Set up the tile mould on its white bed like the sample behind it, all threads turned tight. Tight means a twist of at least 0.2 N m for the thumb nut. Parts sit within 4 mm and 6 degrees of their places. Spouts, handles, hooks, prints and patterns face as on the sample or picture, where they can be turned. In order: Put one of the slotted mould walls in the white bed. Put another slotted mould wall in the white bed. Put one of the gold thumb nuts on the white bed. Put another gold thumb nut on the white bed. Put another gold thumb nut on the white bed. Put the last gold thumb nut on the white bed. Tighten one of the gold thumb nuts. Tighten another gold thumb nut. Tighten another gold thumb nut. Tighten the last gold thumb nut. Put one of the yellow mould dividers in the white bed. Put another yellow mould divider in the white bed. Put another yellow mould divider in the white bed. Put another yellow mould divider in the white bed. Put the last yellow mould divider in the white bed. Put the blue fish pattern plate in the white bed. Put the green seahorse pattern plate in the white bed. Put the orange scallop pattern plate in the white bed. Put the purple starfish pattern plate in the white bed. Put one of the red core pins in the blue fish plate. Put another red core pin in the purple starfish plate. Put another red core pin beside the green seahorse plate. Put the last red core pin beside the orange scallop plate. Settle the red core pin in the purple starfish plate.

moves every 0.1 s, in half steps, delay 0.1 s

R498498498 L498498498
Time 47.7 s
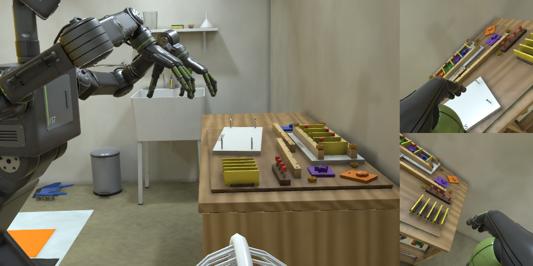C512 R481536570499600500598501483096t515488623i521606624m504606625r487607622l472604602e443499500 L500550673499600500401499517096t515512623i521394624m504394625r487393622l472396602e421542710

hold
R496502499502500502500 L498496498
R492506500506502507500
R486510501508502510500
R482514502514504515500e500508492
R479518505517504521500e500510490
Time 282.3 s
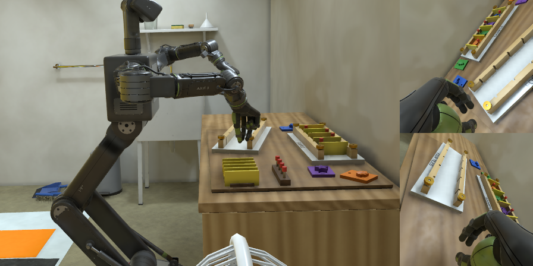C512 R536582625500600501552499585017t515531625i524563625m506563625r490540566l478539560e458531572 L536560778500600501408500540016t515469624i524438625m506438625r490460566l479461559e456524838

R486500458500462500500 L477498606502476502500
R486500456500462500500 L477498606502476502500
R486504454500464500500 L480498601500478500500
R487510452500464500500 L480502595500480500500
R489516459498468500500 L483506578502486502500
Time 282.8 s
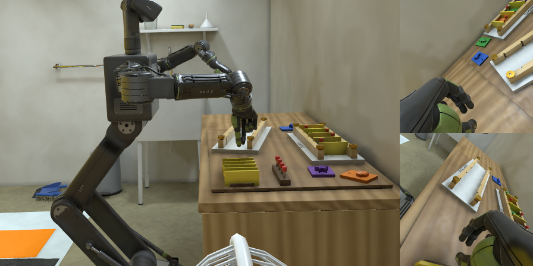C512 R532582614500600501520499598017t515531625i524563625m506563625r490540566l478539560e459531572 L530560806500600500402500519016t515469624i524438625m506438625r490460566l479461559e441540839

R492522473498474500500 L488508554502490502500
R497520486498484500500e512498506 L492508530
R499510494e504494501 Le500508498
R500500498500498498500 L500500502
hold
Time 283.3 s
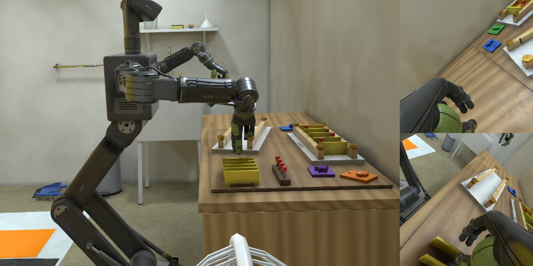C512 R531587607500600500500500600017t515531625i524563625m506563625r490540566l478539560e462531573 L527562819499600501401499511016t515469624i524438625m506438625r490460566l479461559e436545838

hold
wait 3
R498498500
R498496502
hold
hold
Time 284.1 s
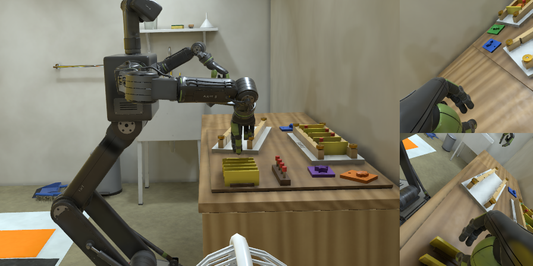C512 R531586607501600500500500600017t515531625i524563625m506563625r490540566l478539560e462531573 L527562819499600501401499511016t515469624i524438625m506438625r490460566l479461559e436546838

L498498498500498500500
hold
R498506498
R496518499500502502500
R496526499
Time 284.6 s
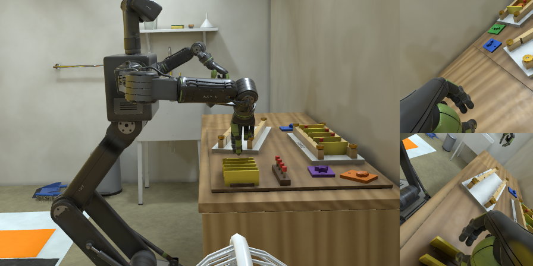C512 R531587607501600500500500600017t515531625i524563625m506563625r490540566l478539560e462531573 L527562819499600501401499510016t515469624i524438625m506438625r490460566l479461559e436546838

R498526498
R500522500
R500518500
R498512500t500506500i500496500m500496500
R498506500
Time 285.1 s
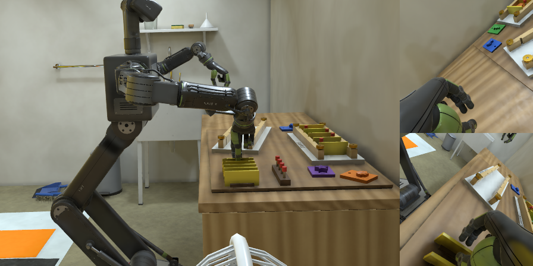C512 R530594607500600500501500600017t515531625i524563625m506563625r490540566l478539560e462533573 L527562819499600501401499510016t515469624i524438625m506438625r490460566l479461559e436546838

R500502500t500506500i500495500m500495500
Rt500505500i500495500m500495500
Rt500505500i500495500m500495500
Rt500505500i500495500m500495500
Rt500503499i499499500m500499500
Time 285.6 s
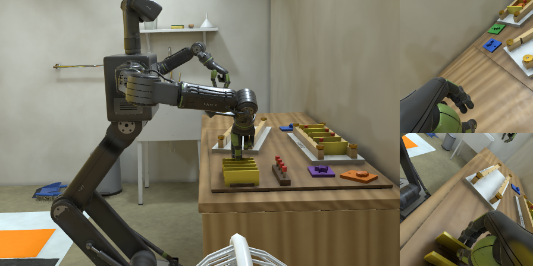C512 R531595607500600500501500600004t515538625i524556626m506556626r490540566l478539560e462533573 L527562819499600501401499510016t515469624i524438625m506438625r490460566l479461559e436546838

Rt500507497i499498499m500498498r500500499l501500499
R498492498t501512495i499496498m500496497r500500497l501500497
R498480498t501513495i499495497m499495497 L500498500
R500470500i499494498m499494498r500500497
R498470500r500500497l500500498
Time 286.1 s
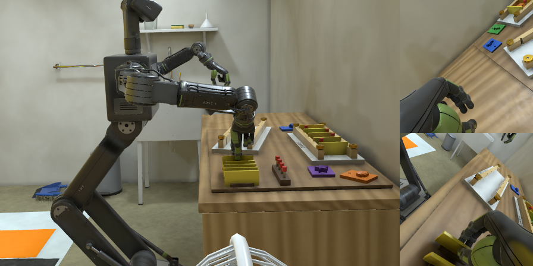C512 R530592607500600500501500600002t515540624i524556625m506556625r490540563l479540557e462533573 L527562819499600501401499510016t515469624i524438625m506438625r490460566l479461559e436546838

R498478500l501500498
R500488500m500494497r500500497l501501498
Rr500500497l500501498
hold
Rr500501497l500500498
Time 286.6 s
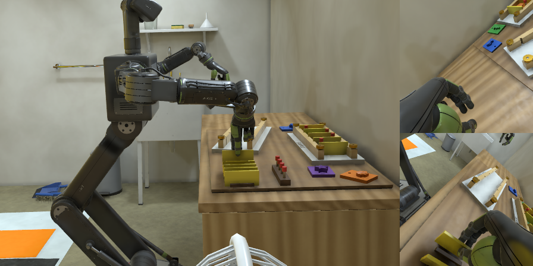C512 R531588607500600500501500600002t515539624i524556626m506556625r490540559l479540554e462532573 L527562819499600501401499510016t515469624i524438625m506438625r490460566l479461559e436545838

R498492500
R498476500502502500500t501511496l500501498
R498456511
R500438527502504500500r499501499
R503440551502506500500
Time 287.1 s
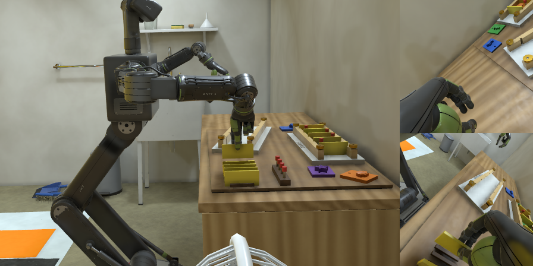C512 R530582609500600501502499600002t515539624i524556626m506556625r490541557l478541552e461531573 L527562819499600501401499510016t515469624i524438625m506438625r490460566l479461559e436545838

R505460579502508500500
R507480595502510502500r500502499e522488507
R508492601504510501500e526486508
R506498601504510499500
R506500601504510499500
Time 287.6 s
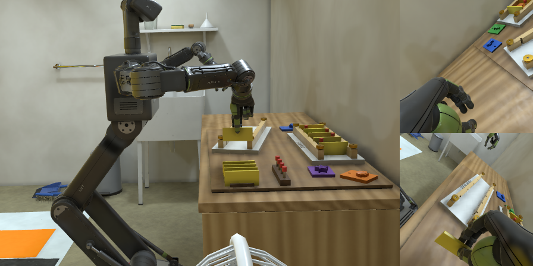C512 R533574632500600503510497599002t515539624i524556626m506556625r490543556l478542551e466528574 L527562819499600501401499510016t515469624i524438625m506438625r490460566l479461559e436545838

R506498601506510499500
R506498601506510499500
R506500601504508499500e550488524
R506500601503508497500e554482529
R505502595503508497500
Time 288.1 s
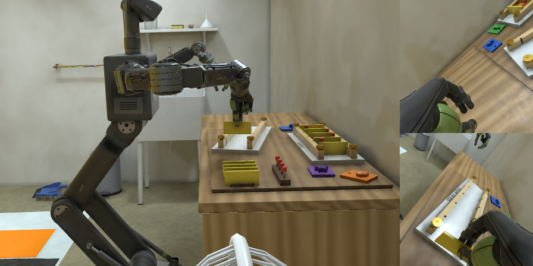C512 R535575660500600507519493598002t515539624i524556626m506556625r490543556l478542551e478526580 L527562819499600501401499510016t515469624i524438625m506438625r490460566l479461559e436545838

R503508587504508499500
R502516565504506499500
R502522536502504500500
R501520514
hold
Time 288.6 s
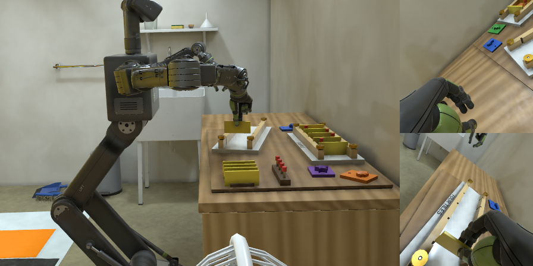C512 R536579679501600508524492597002t515539624i524556626m506556625r490543556l478542551e491525588 L527562820499600501401499510016t515469624i524438625m506438625r490460566l479461559e436545838

hold
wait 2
R498498498 L498498498
R498500498
R497506497
R497512497
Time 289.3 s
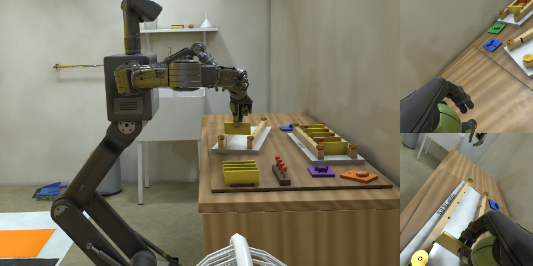C512 R536580679501600509524491597002t515539624i524556626m506556625r490543556l478542551e491525588 L527562820499600501401499510016t515469624i524438625m506438625r490460566l479461559e436546838

R497512497500500502500
R500510498
R500508498
R498506498
hold
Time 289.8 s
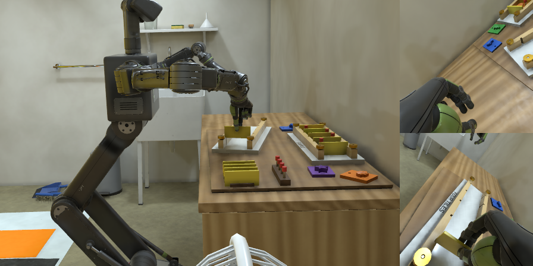C512 R536583678500600509524492597002t515539624i524556626m506556625r490543556l478542551e492527588 L527562820499600501401499510016t515469624i524438625m506438625r490460566l479461559e436546838

R498500498
hold
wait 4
R497496497t501510497i498493497
hold
hold
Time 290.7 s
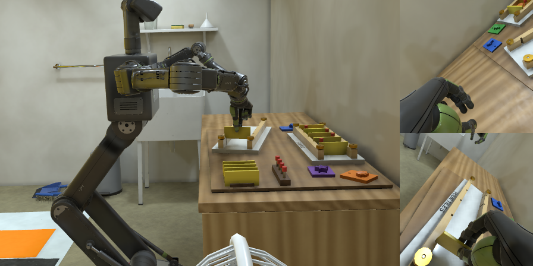C512 R536583678500600509524492597002t515539624i524555625m506555625r490543556l478542551e491527588 L527562820499600501401499510016t515469624i524438625m506438625r490460566l479461559e436546838

hold
hold
R498514498496502501500e505492505
R498530498494502501500
R498532498t502512496i499495498
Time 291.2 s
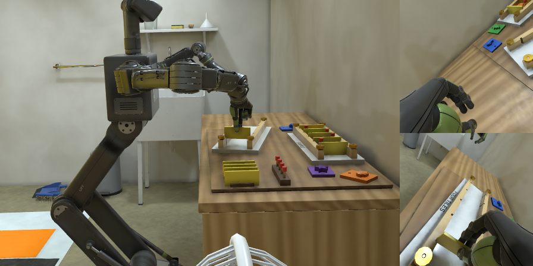C512 R536585678500600508525493597002t515538624i523555625m506555625r490543556l478542551e492526589 L527562819499600501401499510016t515469624i524438625m506438625r490460566l479461559e436546838

R498524498t501509497i500496498m500496498
R498512498t500503499i500499499m500499499
Rt500499500i500501500m500501500
Rt500496500i500503500m500503500
Rt500495500i500505500m500505500
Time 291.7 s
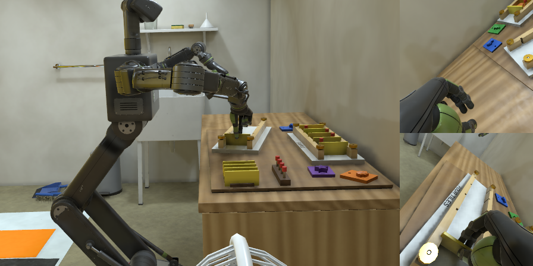C512 R536590678500600506525494597004t515538625i524556625m507556625r490543556l478542551e493528590 L527562820499600501401499510016t515469624i524438625m506438625r490460566l479461559e436546838

hold
Rt500497500i500502500r500499502l500499502
Ri500501500r500498506l500499503
Rr500499505l501497504
Rr500499503l501499505
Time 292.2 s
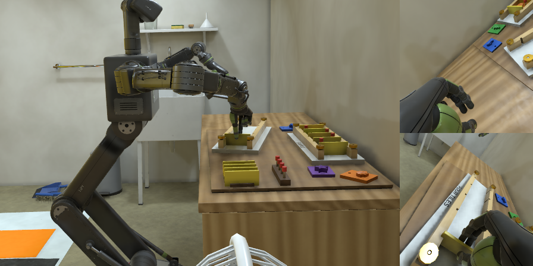C512 R536590678500600506525494597013t515533624i524561625m507561625r490542558l478541553e493528589 L527562820499600501401499510016t515469624i524438625m506438625r490460566l479461559e436546838

Rr500498504
Rl500500503
Rr500499503
Rr500500502l500500502
hold
R500494498t500498500i500502500m500502500r500501501
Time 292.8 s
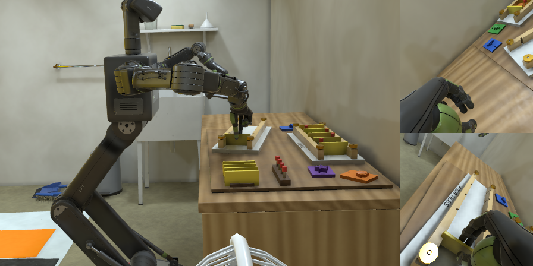C512 R536590678500600506525494597014t515532624i524561625m507561625r490539565l478539559e493528589 L527562820499600501401499510016t515469624i524438625m506438625r490460566l479461559e436546838

R500478498r500501501
R498462492
R494458464500498498500
R493464432498494500500
R492478408498492500500e444502461
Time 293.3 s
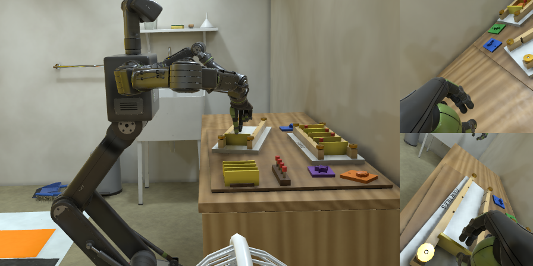C512 R536584676500600506524494597018t515531624i524563625m507563625r490540566l478539560e490526587 L527562820499600501401499510016t515469624i524438625m506438625r490460566l479461559e436546838

R491492395498492500500e435504459
R490498392498490500500
R492500391498490500500
R492498391498490500500
R492498391496490501500
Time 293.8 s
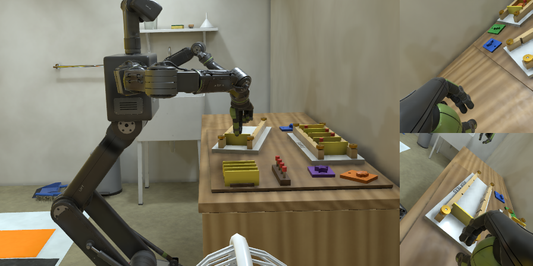C512 R534581648500600504517496599018t515530624i524563625m507563625r490540566l478539560e473529577 L527562819499600501401499510016t515469624i524438625m506438625r490460566l479461559e436545838

R492500391496488501500
R492500391498488498500
R492500391498490498500
R492500393496490501500e481498496
R492506399496492501500e489496498
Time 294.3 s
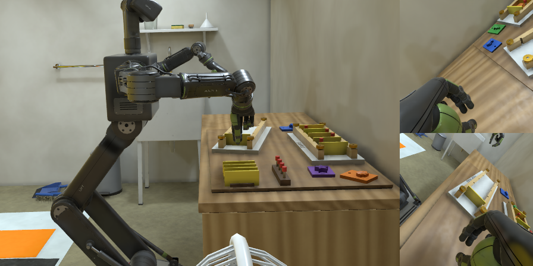C512 R531581615501600502506498600018t515530624i524563625m507563625r490540566l478539560e461531573 L527562819499600501401499510016t515469624i524438625m506438625r490460566l479461559e436545838

R494512411498494500500e494498499
R495520440498494500500
R497524470
R500516490
hold
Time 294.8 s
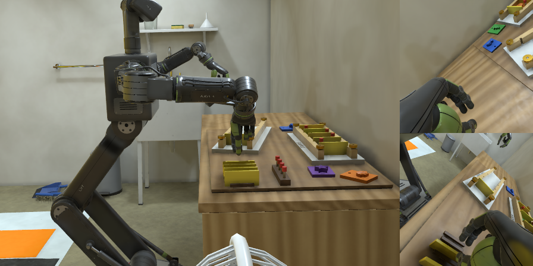C512 R530586598501600501501499600018t515530624i524563625m507563625r490540566l478539560e460531573 L527562819499600501401499510016t515469624i524438625m506438625r490460566l479461559e436545838

hold
hold
hold
R498500500
R500500502
hold
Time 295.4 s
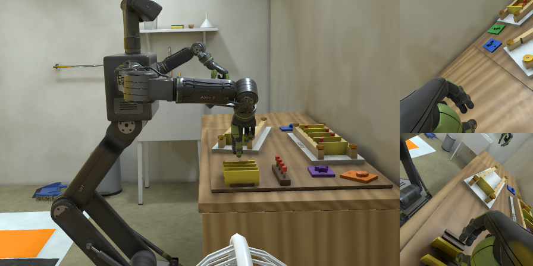C512 R530586598501600501501499600018t515530624i524563625m507563625r490540566l478539560e461531573 L527562819499600501401499510016t515469624i524438625m506438625r490460566l479461559e436545838

hold
R498498500
hold
R498500500
R500512500498500500500
R500524502498498500500
R500526502
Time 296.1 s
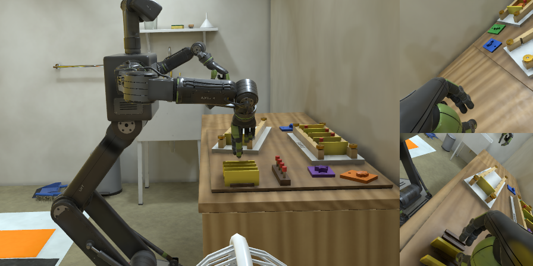C512 R530587598500600500501500600018t515530624i524563625m507563625r490540566l478539560e461531573 L527562819499600501401499510016t515469624i524438625m506438625r490460566l479461559e436545838

R498522500
R498518498
R498516500t500506500i500497500m500496500
R500510500
R500504500i500497500m500495500
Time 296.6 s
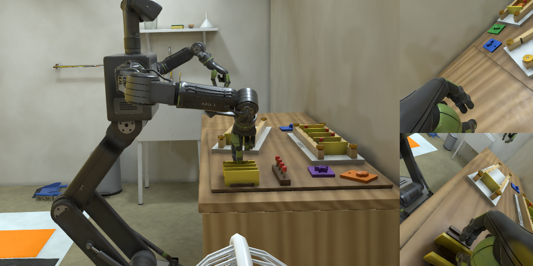C512 R530594599500600500500500600016t515531624i524563625m507562625r490540566l478539560e462533573 L527562819499600501401499510016t515469624i524438625m506438625r490460566l479461559e436545838

Rt500505500i500496500m500495500
Rt500505500m500495500
Ri500496500m500495500
Rt500500499i500496501m499500500
Rt500500499i500496500
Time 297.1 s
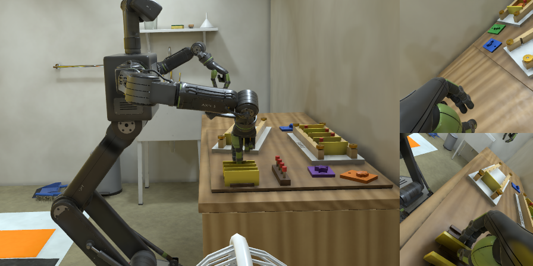C512 R530594599500600500500500600004t515538625i524557625m507556626r490540566l478539560e462533573 L527562819499600501401499510016t515469624i524438625m506438625r490460566l479461559e436545838

R498498500t500504499i499500500m500498499
R498486500t501510498i499499499m500495499r500500499l501500499
R500472500t501514496i499497498m500494497r500500497l501500497
R500468500t501514496i499494498m499493497
R498472500r500500497
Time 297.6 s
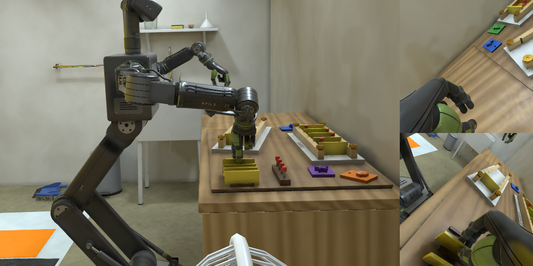C512 R530592599500600500500500600002t515539625i524557626m506556626r490540565l479539559e462532573 L527562819499600501401499510016t515469624i524438625m506438625r490460566l479461559e436545838

R498484498i499494498r500500497l500500498
Rl500500498
R500498500r500500497l501500498
Rr500500497l501501498
R498496500
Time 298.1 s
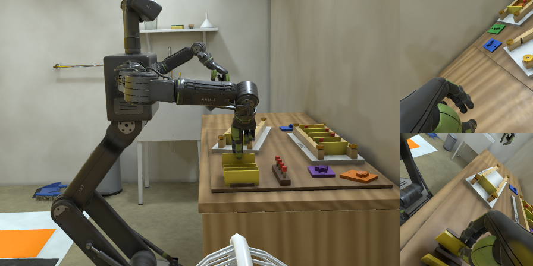C512 R530588599500600500500500600002t515540625i524556626m506556626r490540561l479540555e461532573 L527562819499600501401499510016t515469624i524438625m506438625r490460566l479461559e436545838

R498482502r500501497l500500498
R501464506500502500500l500500498
R503444522500504500500
R503436542500504500500
R506450570502504498500r499501499l500501499
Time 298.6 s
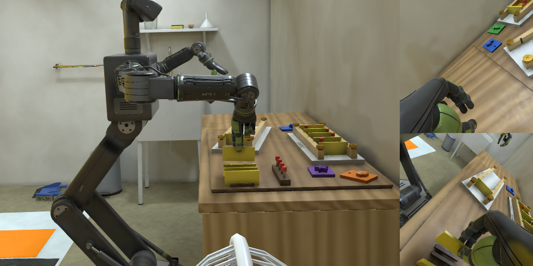C512 R531581601500600500502500600002t515540625i524556626m506556626r491541557l479540552e461531573 L527562819499600501401499510016t515469624i524438625m506438625r490460566l479461559e436545838

R507472595502506500500e518488506
R509488605502506500500e524490507
R512496606502506500500t501512496r500502499e531494509
R512500606502506500500e533492511
R510500606502508498500e538490514
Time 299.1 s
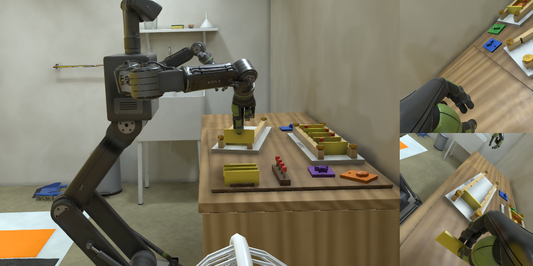C512 R534574628501600501507499600002t515540625i524556626m506556626r490542556l478541551e468528575 L527562819499600501401499510016t515469624i524438625m506438625r490460566l479461559e436545838

R510498606502508498500e545490519
R509498605504506499500e553488525
R509498605504506499500
R509500605502508498500
R509498605502508498500
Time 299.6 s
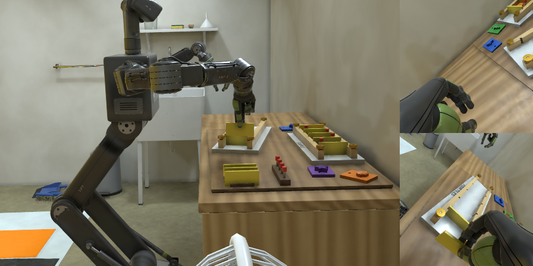C512 R537574655501600502513498599002t515539625i524556626m506556626r490543556l478541551e480525581 L527562819499600501401499510016t515469624i524438625m506438625r490460566l479461559e436546838

R509498605502506498500
R509498605503506497500e566480557
R509500603503506497500e563478562
R509504596502506498500e557480561
R507512585e550488560
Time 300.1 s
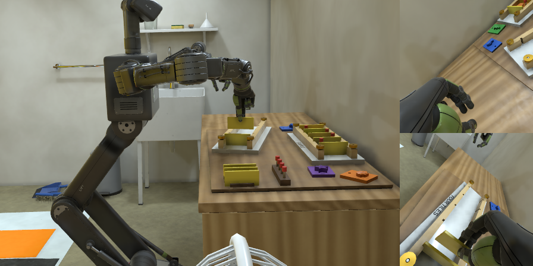C512 R540574684503600503519497598002t515540625i524556626m506556626r490543556l478541551e497520595 L527562820499600501401499510016t515469624i524438625m506438625r490460566l479461559e436545838

R504518556502504500500
R500522527
R497516507
R498504498
hold
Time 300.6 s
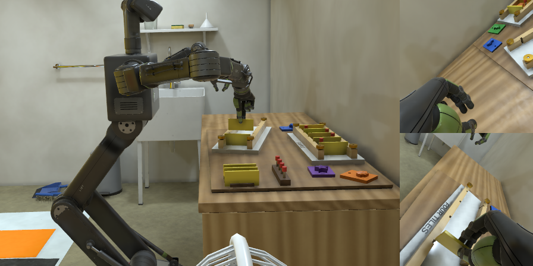C512 R541579698503600503521496598002t515540625i524556626m506556626r490543556l478541551e506520605 L527562820499600501401499510016t515469624i524438625m506438625r490460566l479461559e436545838

Rm500492496
hold
hold
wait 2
R497498497
R497498495
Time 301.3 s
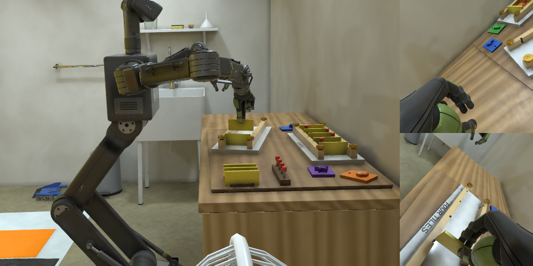C512 R541579698503600503521496598002t515539625i524556626m506555626r490543556l478541551e506520604 L527562820499600501401499510016t515469624i524438625m506438625r490460566l479461559e436545838

hold
hold
hold
R500506500
R500512500498498500500
R498512498
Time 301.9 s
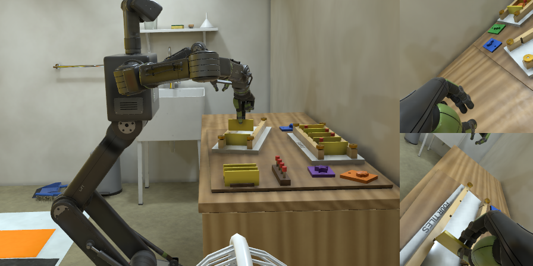C512 R541580697503600503521496598002t515539625i524556626m506555626r490543556l478541551e506520604 L527562820499600501401499510016t515469624i524438625m506438625r490460566l479461559e436545838

R498510498
R498508498
R500506498
hold
hold
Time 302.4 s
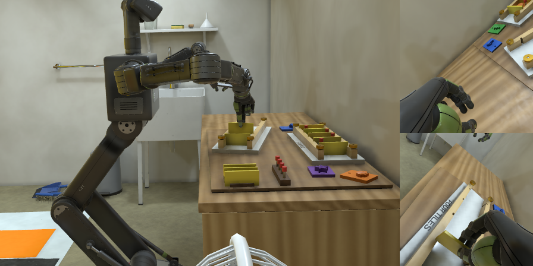C512 R541583698502600502521497598002t515539625i524556626m506555626r490543556l478541551e506522605 L527562820499600501401499510016t515469624i524438625m506438625r490460566l479461559e436545838

R498498498
hold
hold
R498514498
R498530498
R498532498
